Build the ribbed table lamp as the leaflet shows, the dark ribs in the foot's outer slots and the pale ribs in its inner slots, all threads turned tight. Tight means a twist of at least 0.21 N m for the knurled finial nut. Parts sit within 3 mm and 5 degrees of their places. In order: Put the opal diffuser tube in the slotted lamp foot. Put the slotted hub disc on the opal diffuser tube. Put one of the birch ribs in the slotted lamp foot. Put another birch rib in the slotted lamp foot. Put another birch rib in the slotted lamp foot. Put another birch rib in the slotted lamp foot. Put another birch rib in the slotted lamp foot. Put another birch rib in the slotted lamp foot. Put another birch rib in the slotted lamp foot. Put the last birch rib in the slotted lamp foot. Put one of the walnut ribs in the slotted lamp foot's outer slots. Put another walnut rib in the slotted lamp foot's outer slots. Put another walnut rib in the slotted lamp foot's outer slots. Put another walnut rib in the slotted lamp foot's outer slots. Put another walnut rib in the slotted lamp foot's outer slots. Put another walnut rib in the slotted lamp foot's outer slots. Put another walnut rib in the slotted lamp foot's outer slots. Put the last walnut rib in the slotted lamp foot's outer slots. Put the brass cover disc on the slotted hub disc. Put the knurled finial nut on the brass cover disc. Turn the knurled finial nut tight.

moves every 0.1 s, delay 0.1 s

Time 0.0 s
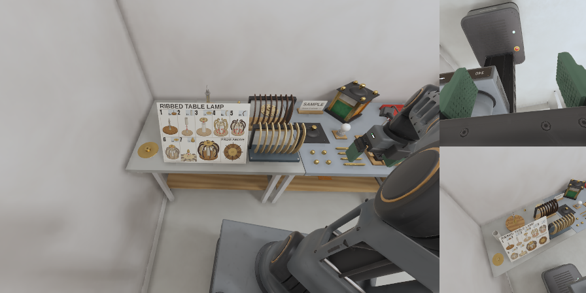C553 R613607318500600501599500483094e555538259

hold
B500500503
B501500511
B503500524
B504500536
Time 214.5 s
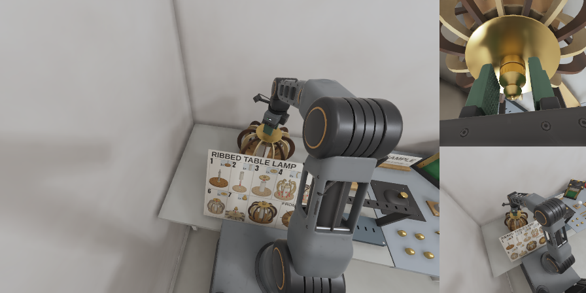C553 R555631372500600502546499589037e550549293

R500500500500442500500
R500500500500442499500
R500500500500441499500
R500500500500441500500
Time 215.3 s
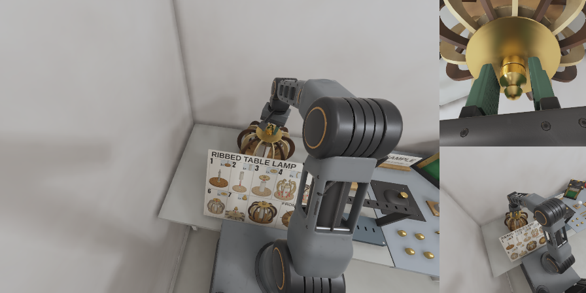C553 R555631372500600502406499534037e550549293

hold
hold
hold
R500500500500504500500
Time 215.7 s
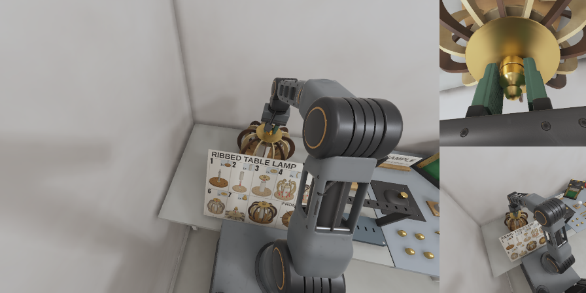C553 R555631372500600502405499530027e550549293

R500500500500524500500
R500500500500546500500
R500500500500557500500
R500500500500558500500
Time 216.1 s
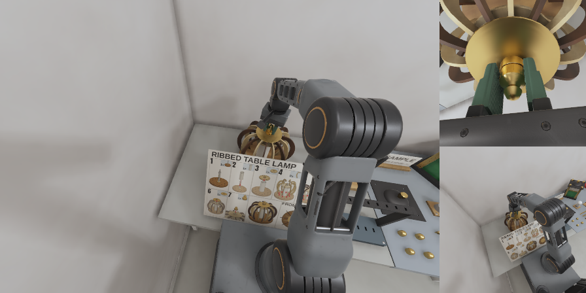C553 R555631372500600502429499570027e550549293

R500500500500558500500
R501500500500559500500
R501500499500559501500
R501500499500558501500
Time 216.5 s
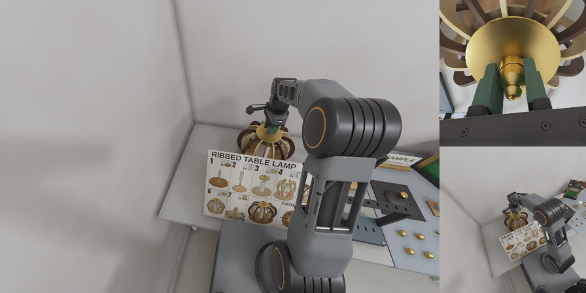C553 R555631372500600501499499600027e550549293

R501500499500558500500
R500500499500558500500
R500500499500559500500
R500500499500559500500
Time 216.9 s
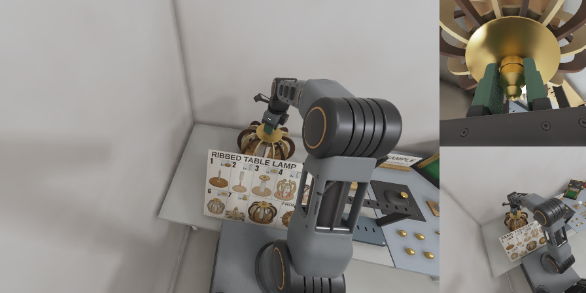C553 R555631372500600501583499556027e550549293

R500500499500558500500
R500500499500558500500
R500500499500559500500
R500500499501558500500
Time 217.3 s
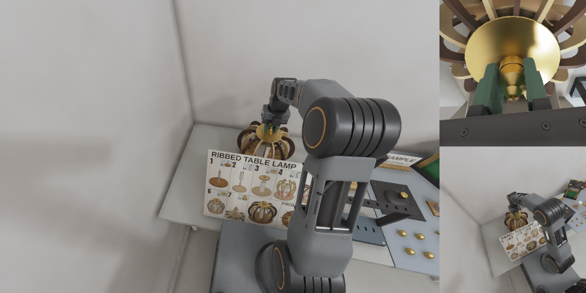C553 R555632372500600501596500471027e550550293

R500500499501558500500
R500500499500559501500
R500500499500558501500
R500500499500558501500
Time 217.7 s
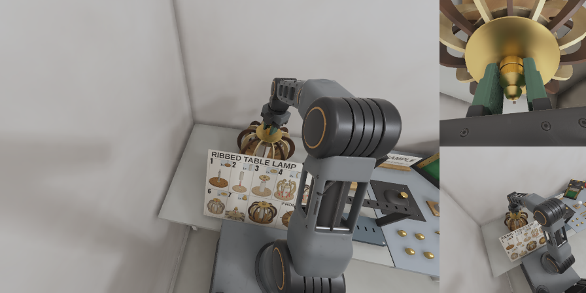C553 R555632372500600501538501408027e550549293

R500500499501559500500
R500500499501558500500
R500500499500548500500
R500500500500538500500
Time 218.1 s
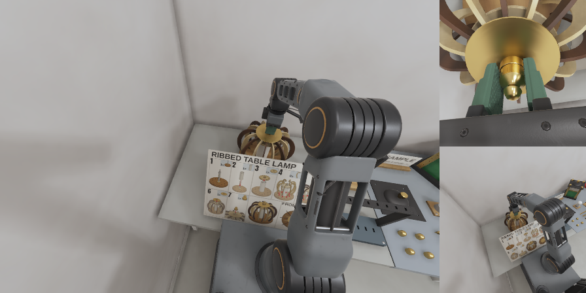C553 R555632372500600501456501410027e550549293

R500500500500529500500
R500500500500522500500
R500500500500517500500
R500500500501512500500
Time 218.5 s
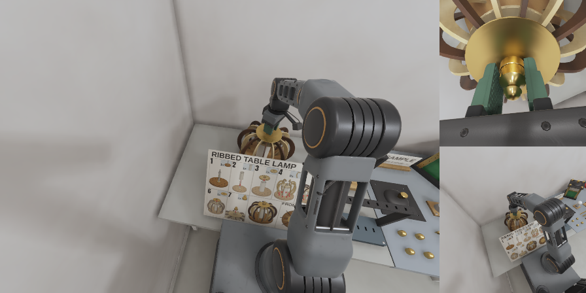C553 R555632372500600501425501434028e550550294

R500500500501507500500
R500500500500503500500
hold
hold
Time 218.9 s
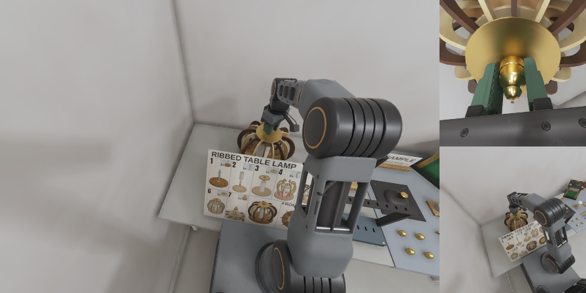C553 R555632372500600501420501440028e550549293

R500500500500508500500
R500500500500514500500
R500500500500510500500
hold
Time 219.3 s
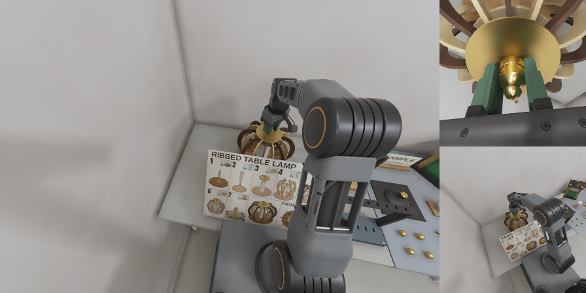C553 R555632372500600501413501450028e550549293

hold
R500500500500508500500
R500500500500514500500
R500500500500510500500
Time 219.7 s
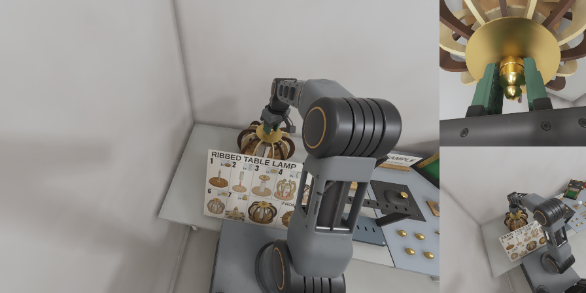C553 R555632372500600501409501458027e550549294

hold
hold
R500500500500507500500
R500500500500513500500
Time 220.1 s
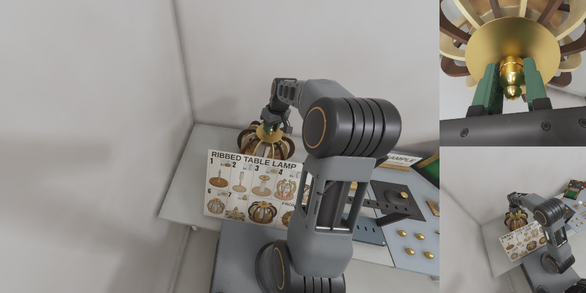C553 R555632372500600501407500463027e550549294

R500500499500511500500
hold
hold
R500500499500501500518
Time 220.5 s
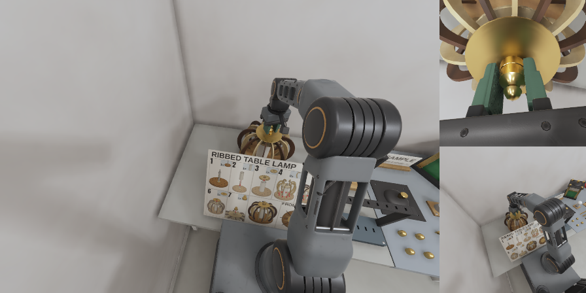C553 R555632372500600501403500475027e550549293

hold
hold
hold
hold
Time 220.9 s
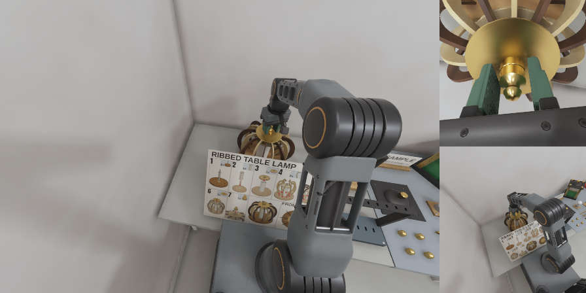C553 R555632372500600501403500476044e550549293

hold
R500498500500500500516
R500492500
R500485500
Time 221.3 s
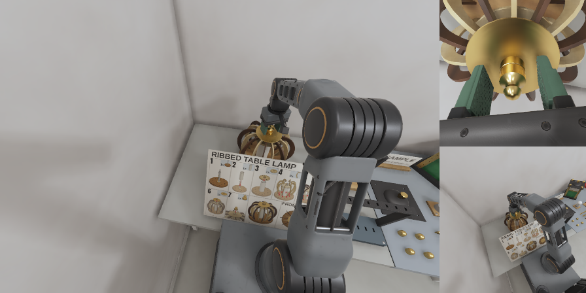C553 R555630372500600501403500476061e550549293

R500475499
R500468496
R500465491
R499467484
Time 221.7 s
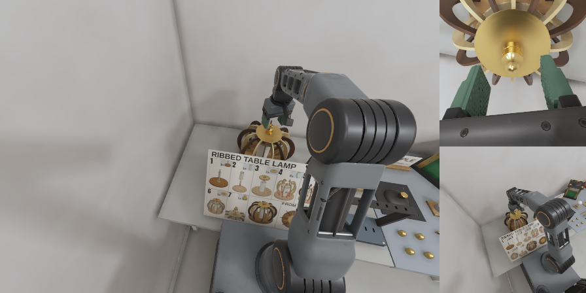C553 R555617370500600501403500476061e550546288

R498475477
R498483472
R498491476
R499496483
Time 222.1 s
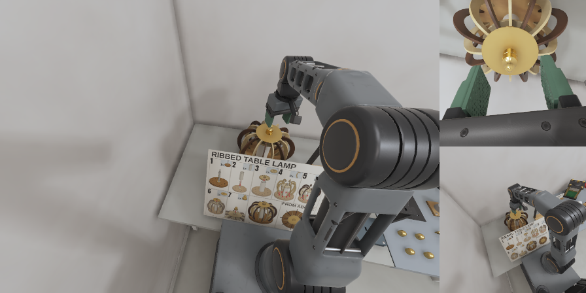C553 R554609360500600502403500476061e549542279

R500500492
hold
R500500500
hold
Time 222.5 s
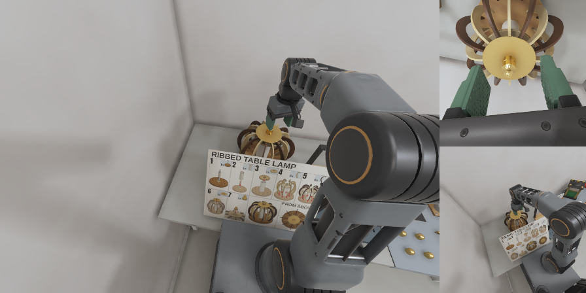C553 R554609357500600501403500476061e549540274

hold
hold
hold
hold
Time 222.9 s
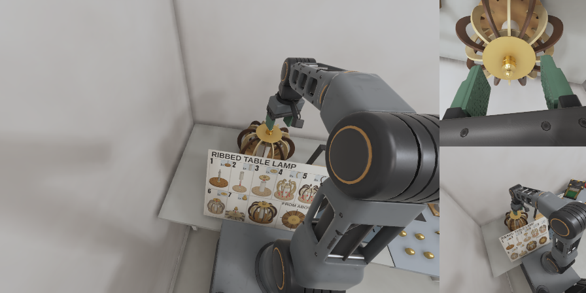C553 R554609357500600501403500476061e549540274

hold
hold
hold
hold
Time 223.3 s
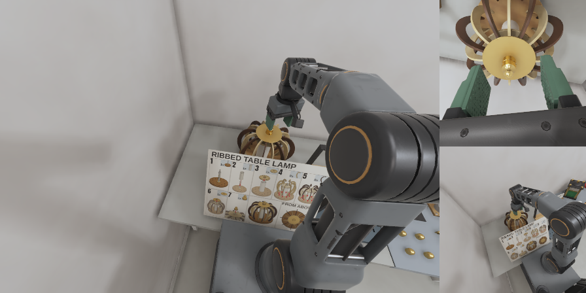C553 R554609357500600501403500476061e549540274

done
